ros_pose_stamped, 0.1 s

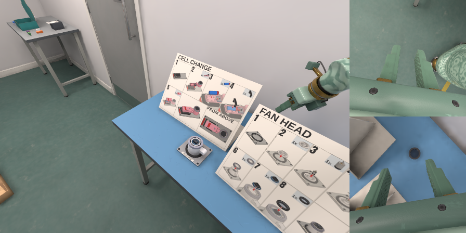R 470 -532 202, 42 0 -91, -2 -100 -1, 54. L 486 450 275, 32 -27 -91, -65 -76 0, 24. Base. Head -15 44. Camera 150 -21 585, 69 -19 -69, -26 -97 0
right_pose: {position: {x: 0.4702, y: -0.5315, z: 0.2017}, orientation: {x: -0.977, y: 0.011, z: -0.215, w: 0.002}}
right_gripper: {position: 0.0540}
left_pose: {position: {x: 0.4861, y: 0.4497, z: 0.2755}, orientation: {x: 0.915, y: -0.341, z: 0.200, w: 0.075}}
left_gripper: {position: 0.0237}
base: {forward: 0.0000, left: 0.0000, turn_left: 0.000}
head: {pan: -0.261, tilt: 0.768}

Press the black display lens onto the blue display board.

right_pose: {position: {x: 0.4792, y: -0.5380, z: 0.1542}, orientation: {x: -0.976, y: 0.009, z: -0.216, w: 0.002}}
left_pose: {position: {x: 0.4862, y: 0.4497, z: 0.2755}, orientation: {x: 0.915, y: -0.341, z: 0.200, w: 0.075}}
